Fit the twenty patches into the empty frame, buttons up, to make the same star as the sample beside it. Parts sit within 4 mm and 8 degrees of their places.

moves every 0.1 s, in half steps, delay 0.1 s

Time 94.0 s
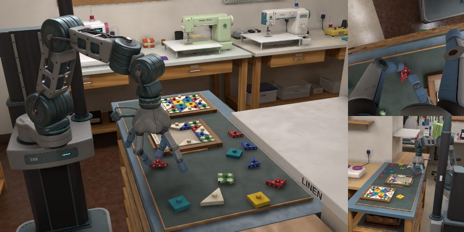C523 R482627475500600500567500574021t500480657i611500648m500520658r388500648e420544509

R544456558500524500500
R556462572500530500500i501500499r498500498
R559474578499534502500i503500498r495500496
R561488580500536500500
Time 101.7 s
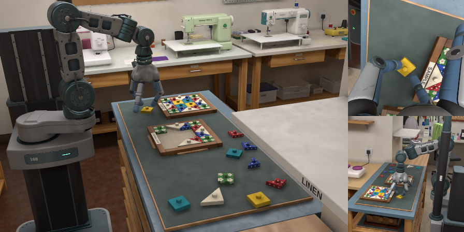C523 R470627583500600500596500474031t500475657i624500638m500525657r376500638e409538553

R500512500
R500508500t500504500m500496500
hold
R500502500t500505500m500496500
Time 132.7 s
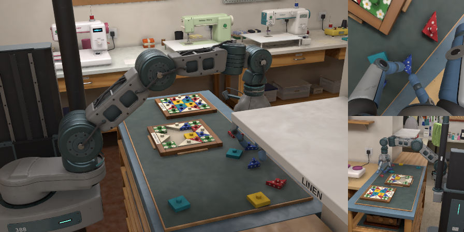C523 R555629496500600500600500505021t500482657i624500638m500522658r376500638e486564477

Rt500502499i499500501m500494498r501500501
Rt500502498i496500504m500492497r504500504
Ri494500505r506500505
Ri494500506r506500506
R500498500i494500505r506500505
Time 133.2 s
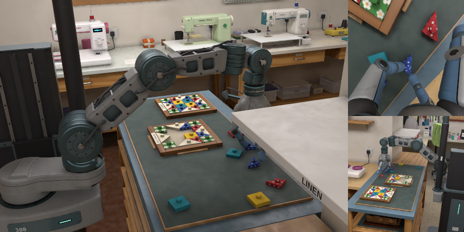C523 R555630496500600500600500505021t500482657i620500642m500522658r380500642e486564477

R500490500i494500505r506500505
R494478501500502500500i497500502r503500502
R486466502500508500500
R472458504500518500500
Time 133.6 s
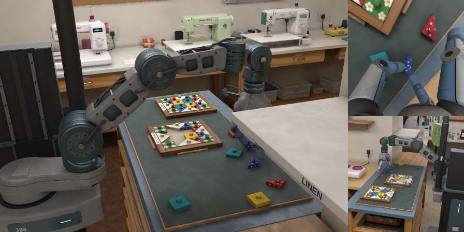C523 R555627496500600500600500504021t500482657i614500647m500522657r386500647e486564477

R458454506500528500500
R447460508500534500500
R442472507500538500500
R442486507500540500500
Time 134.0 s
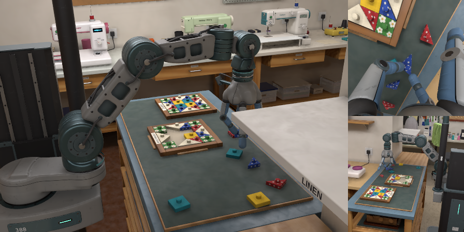C523 R546618497500600500599500483021t500482657i614500646m500522657r386500646e478556477

R441494509500540500500
R440498510500538500500e448466504
R441498509499538502500e449470505
R443498510500538503500
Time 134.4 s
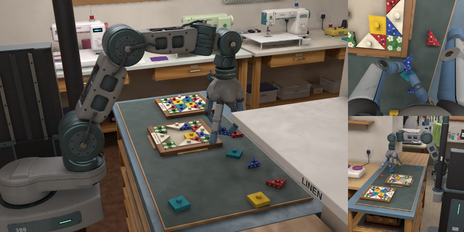C523 R534617499501600500590499456021t500482657i614500646m500522657r386500646e466547476

R444500508502540501500
R441500509500540500500
R440500510500538500500
R441498509499538502500
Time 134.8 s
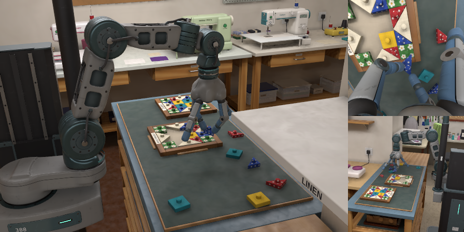C523 R522617501501600500573499432021t500482657i614500646m500522657r386500646e456542475

R442500507500538503500
R443500510500540500500
R443502510500540500500
R444506508499538502500
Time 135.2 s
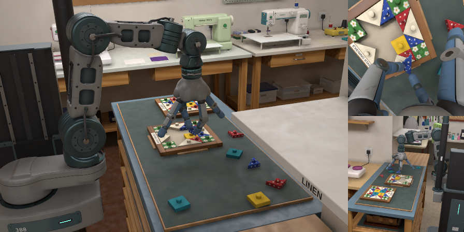C523 R510617503501600500551499414021t500482657i614500646m500522657r386500646e445539475

R447510508500534503500
R455510507500528500500
R469508505500520500500
R483504503500512500500
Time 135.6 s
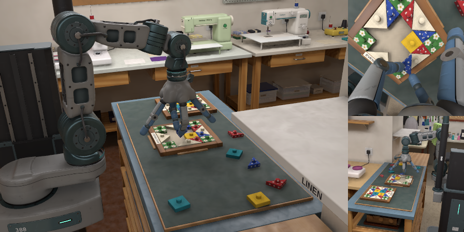C523 R499619505501600500530500405021t500482657i614500646m500522657r386500646e437538474

R494502501
hold
hold
hold
R500502500
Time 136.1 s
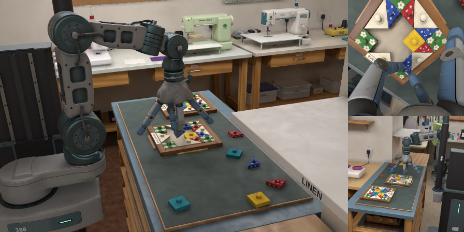C523 R498620505501600500527500404021t500482657i614500646m500522657r386500646e435538474

R500506500
R500510500
R500512500
R498512499
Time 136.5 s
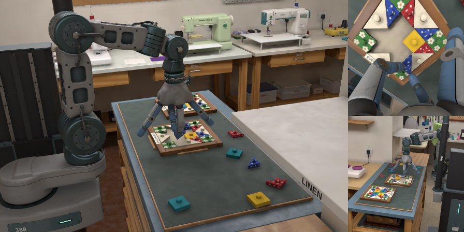C523 R498621505501600500527500404021t500482657i614500646m500522657r386500646e435538474

R498512499
R500512500
R500512500
R500512500
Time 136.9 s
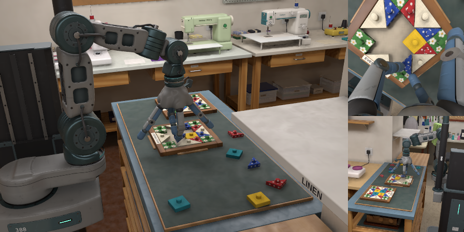C523 R498624505501600500527500404021t500482657i614500646m500522657r386500646e436538474

R500510500
R501510498
R499510494
R499508492
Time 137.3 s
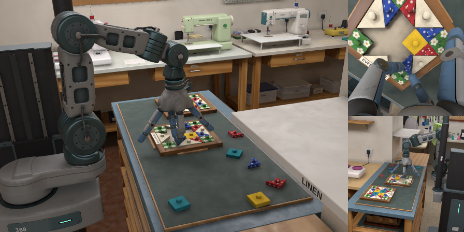C523 R498626505500600500527500404021t500482657i614500646m500522657r386500646e437538474

R500506490
R500504490
R499504494
hold
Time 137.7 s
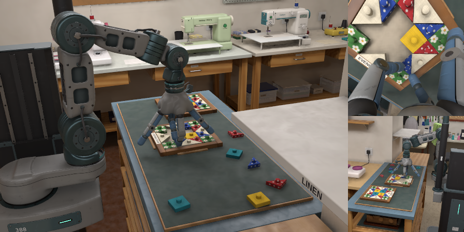C523 R498627503501600500527500404021t500482657i614500646m500522657r386500646e437538474

R500502500
hold
hold
hold
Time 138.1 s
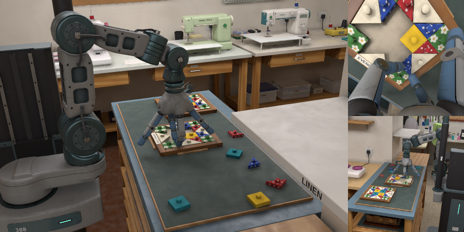C523 R498628503501600500527500404021t500482657i614500646m500521657r386500646e437538474

R500500500t500501499i504500497m500496498r496500497
Rt500497500i506500495m500499500r494500495
Rt500496500i509500492m500501500r491500492
Rt500496500i506500495r494500495
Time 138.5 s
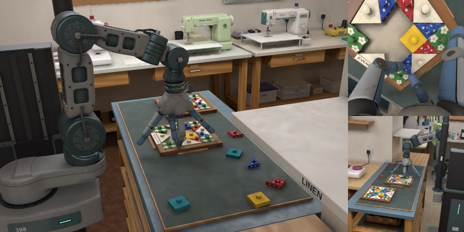C523 R498628503501600500527500404022t500480657i618500643m500521657r382500643e437538474

Ri505500496m500502500r495500496
Rm500502501
R500496500
R500486500
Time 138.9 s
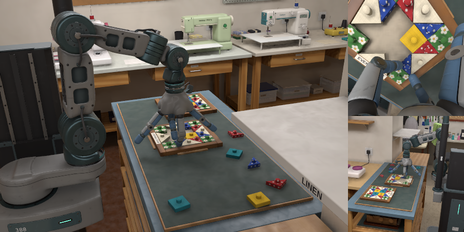C523 R498628503500600500527500404027t500477657i624500638m500523657r376500638e437538474

R506478495500498500500
R517472483500494500500
R536472465499490502500t500498500m500502499
R555474446500484500500
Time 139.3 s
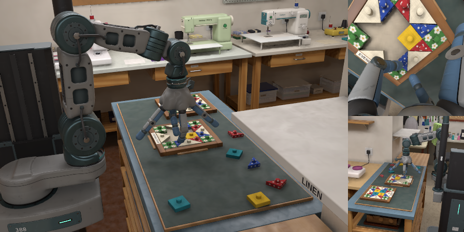C523 R501623500501600500530500404028t500477657i624500638m500523658r376500638e437538473

R572480434500480500500
R576486427500478500500m500501500
R578494425500478500500
R578498425500478500500
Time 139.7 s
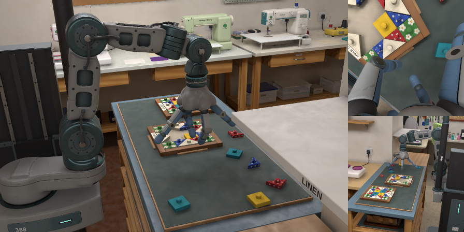C523 R513619489500600500541500409031t500475657i624500638m500525657r376500638e446539469

R578500425500478500500
R579500427501478498500
R579500427500478497500
R578500425500478497500
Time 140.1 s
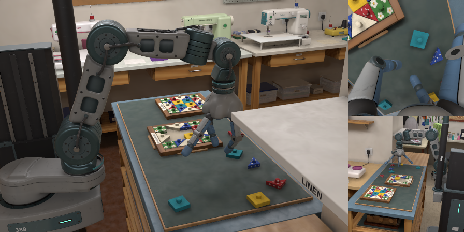C523 R530619473499600500556501417031t500475657i624500638m500525657r376500638e459543463

R576502427498478499500
R578504425500478500500
R577508430500480500500
R572512434500482497500
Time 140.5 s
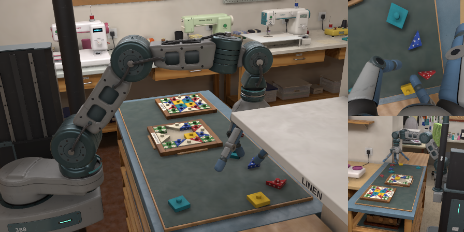C523 R548619456499600500570501428031t500475657i624500638m500525657r376500638e474551457

R559512447500484497500
R541510461500488497500
R525506479
hold
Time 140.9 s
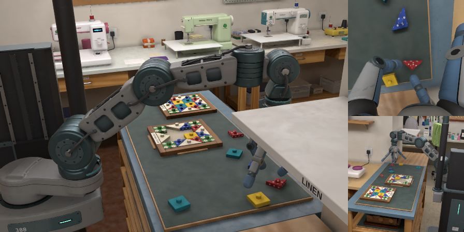C523 R559622445500600500577500436031t500475657i624500638m500525657r376500638e487564451

R501498498
R500500500500498500500
hold
R500500500500500500500
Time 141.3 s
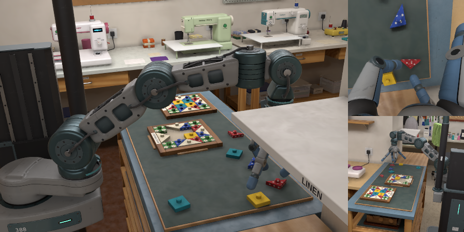C523 R559622445500600500577500437031t500475657i624500638m500525657r376500638e488566451

R500500500
R502508501
R503520500500498500500
R500524500
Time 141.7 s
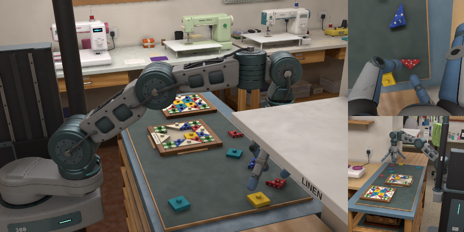C523 R560623445500600500577500437031t500475657i624500638m500525657r376500638e488566451

R500522500
R500520500
R500518500
R498510499
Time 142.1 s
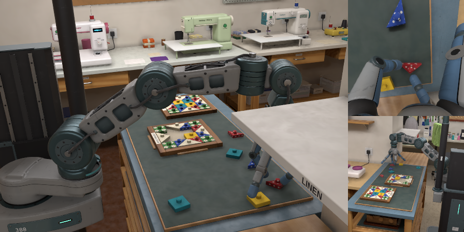C523 R560628445500600500578500437031t500475657i624500638m500525657r376500638e488566450

R500506500t500504500m500496500
R500504500
R500504500t500504500m500496500
Rt500504500m500496500
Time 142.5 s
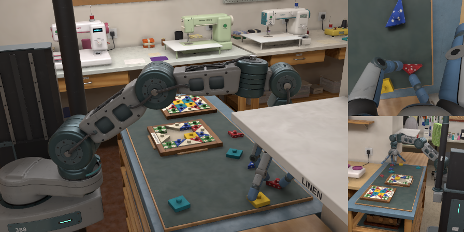C523 R560630445500600500578500437025t500478657i624500638m500522657r376500638e488566450

R500502500t500504500m500496500
Rt500499500m500495500
R500504500t500499500m500496500
Rt500504498i499500501m500497498r501500501
Rt500507498i496500503m500495497r504500503
Ri494500505r506500505
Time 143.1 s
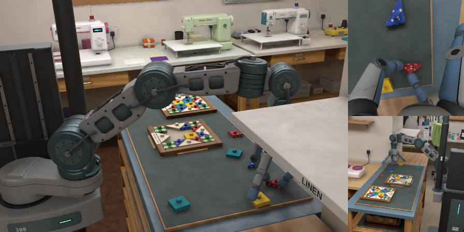C523 R560629445500600500578500437021t500478658i624500638m500518658r376500638e488566450

R500498500i493500506r507500506
R500490500t500505498i493500505r507500505
R494478505500498500500i493500505r507500505
R481466516500494500500i494500504r506500504
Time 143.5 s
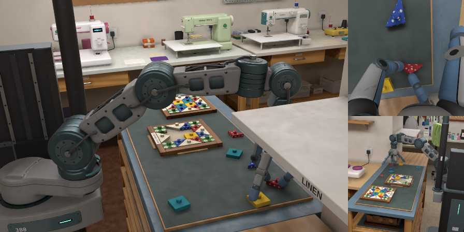C523 R560629445500600500578500437021t500480658i617500644m500520657r383500644e488566450

R463460533500486500500i493500504r507500504
R445456551500478500500e443434530
R431458563500472500500
R425470571500470500500
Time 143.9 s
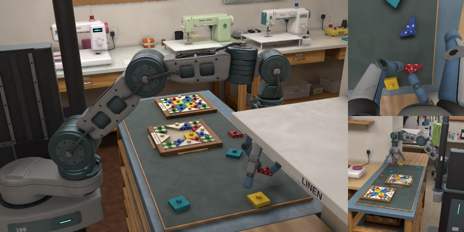C523 R553621451500600500583500445021t500480658i609500649m500520657r391500649e481557454

R423484570500470500500
R423494570500470503500
R422498572500470503500
R423500570500468503500
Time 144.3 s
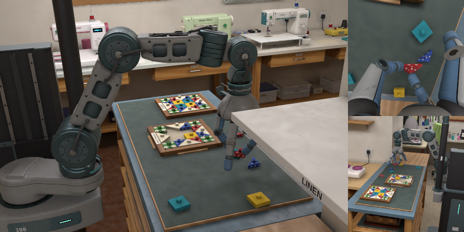C523 R540617464501600500592499462021t500480658i607500650m500520657r393500650e465545460

R423500570500468500500
R423500570500470500500
R423500570500470503500
R423498570500470503500
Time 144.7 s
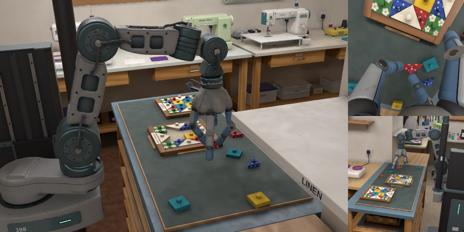C523 R522617481501600500599499486021t500480658i607500650m500520657r393500650e452540463

R425500571500470503500
R424502573502470501500
R427506568502470501500
R431510563499472502500
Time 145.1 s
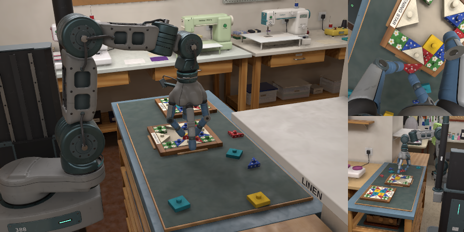C523 R506617496501600500600499508021t500480658i607500650m500520657r393500650e442538465

R444510553499478502500
R460508537502484501500
R477504521502490501500
R490502507
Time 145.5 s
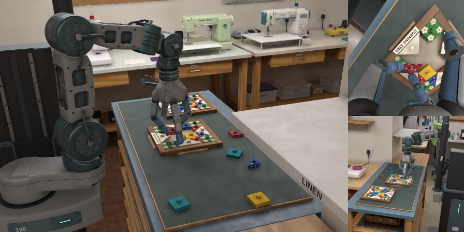C523 R494619507501600500597500525021t500480658i607500650m500520657r393500650e436538466

hold
hold
hold
hold
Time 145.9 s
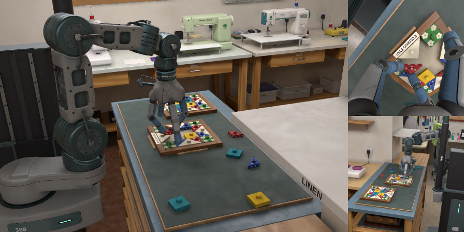C523 R492620508500600500596500527021t500480658i607500650m500520657r393500650e436538466

R500504500
R499510502500502500500
R499512502
R499512502500502500500
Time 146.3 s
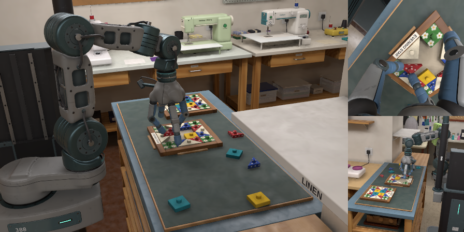C523 R492621508500600500597500526021t500480658i607500650m500520657r393500650e436538466

R497512500
R499512502
R500510500
R500510500
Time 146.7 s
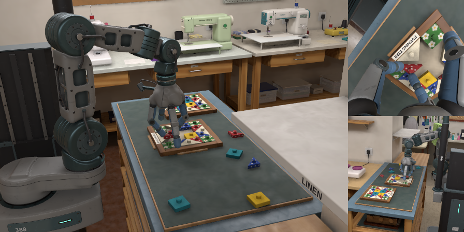C523 R492623508500600500597500525021t500480658i607500650m500520657r393500650e437538466

R498512499
R500512500
R498510496
R495506494
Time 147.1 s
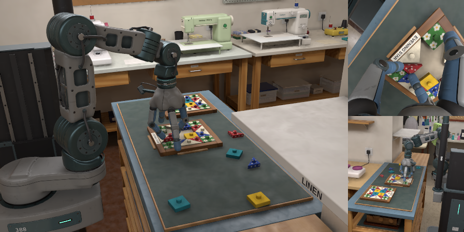C523 R492626508500600500597500525021t500480658i607500650m500520657r393500650e438538467

R492504491
R492504491
R495504494
Ri500500501r500500501
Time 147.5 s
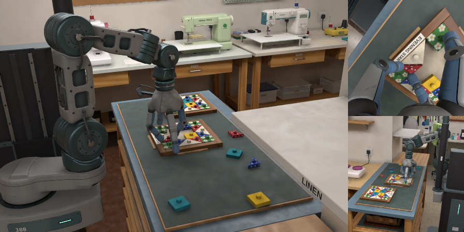C523 R491627507500600500597500525021t500480658i607500650m500520657r393500650e436538466

R500502500t500504498i502500499m500495498r498500499
Rt500500499i509500494m500499499r491500494
Rt500498500i515500489m500502500r485500489
Rt500497500i514500489m500503500r486500489
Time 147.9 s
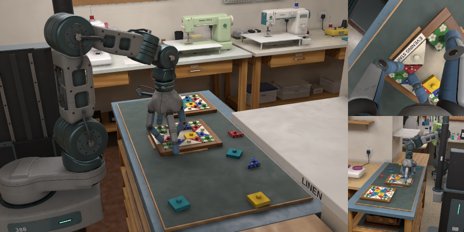C523 R491627506500600500597500525021t500480657i612500647m500520657r388500647e436538465

Rt500497500i509500493r491500493
hold
hold
hold
R498490499
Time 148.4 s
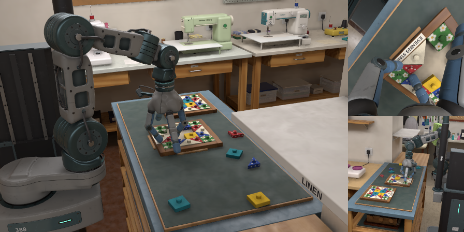C523 R491627506500600500597500525027t500477657i624500638m500523658r376500638e436538466

R501482498
R513474492
R530472483t500498500m500502500
R555474466
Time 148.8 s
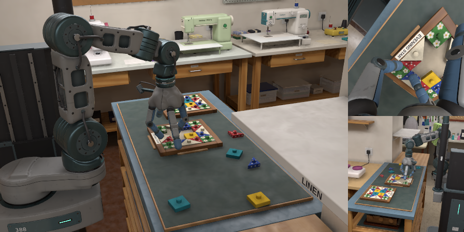C523 R492623505500600500597500525027t500477657i624500638m500523658r376500638e436538465

R573478455500498500500
R586484447
R590490445500498500500
R590496445
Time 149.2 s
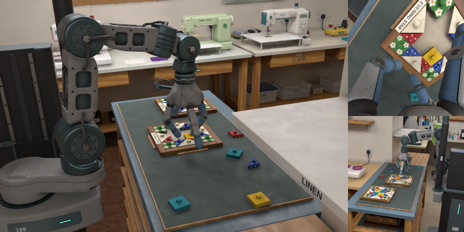C523 R508619496500600500596500526031t500475657i624500638m500525658r376500638e443538465

R590500445500498497500
R589500447500498497500
R589500447500498497500
R590504445500498500500
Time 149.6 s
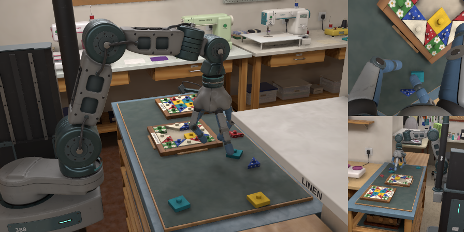C523 R527619484500600500596500528031t500475657i624500638m500525658r376500638e457542464

R590506445500498500500
R587510450500498497500
R578512455500498497500
R558512466
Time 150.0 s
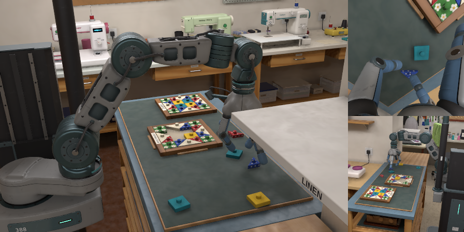C523 R545620473499600500596501530031t500475657i624500638m500525658r376500638e473550462

R537508477
R517502490
hold
R502500501
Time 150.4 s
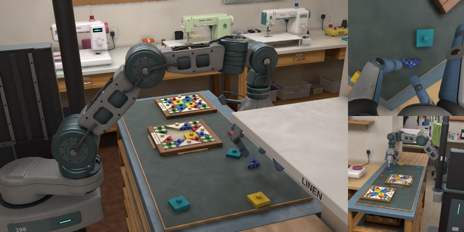C523 R552622469499600500595500530031t500475657i624500638m500525658r376500638e481557461

hold
hold
hold
R499510502
R499520502
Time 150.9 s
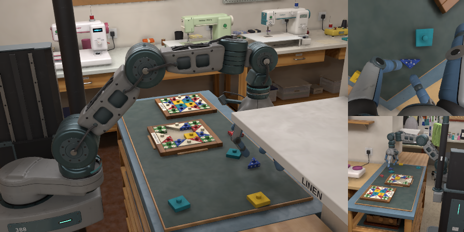C523 R552622469500600500595500530031t500475657i624500638m500525658r376500638e481557461

R500526500500498500500
R500524500
R498520499
R500516500
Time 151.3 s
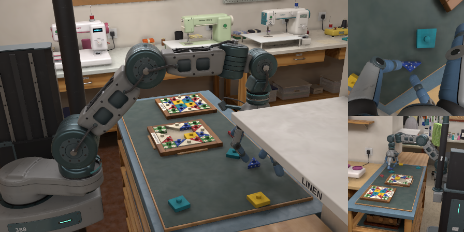C523 R552627469500600500595500531031t500475657i624500638m500525658r376500638e481557461

R500510500
R500506500t500504500m500495500
R498504499
R498504499t500505500m500495500
